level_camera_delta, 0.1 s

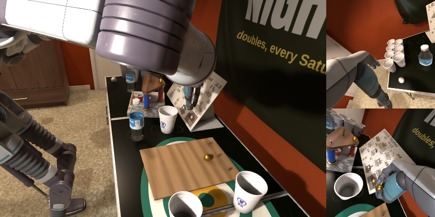R 146 450 791, 1 100 1, 42 -1 91, 17, tips 22 39 153, 34 76 154, 9 77 155. L -417 340 1364, 1 100 3, -69 2 -72, 119, tips 21 14 152, 30 -130 154, 6 -130 154. Base. Camera 624, 2 52 86, 100 -5 0

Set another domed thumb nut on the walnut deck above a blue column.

R486477564501490500485t500512496i499495498m499494498 L500500500500500500500 B500500500
